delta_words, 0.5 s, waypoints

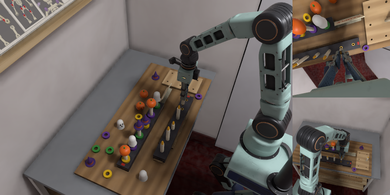R 165 892 846, -1 100 0, 42 0 91, 9. Base. Camera 1035, -1 73 68, 100 1 0

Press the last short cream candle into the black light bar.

R down 33 tipaway 0 close 9 B499500500
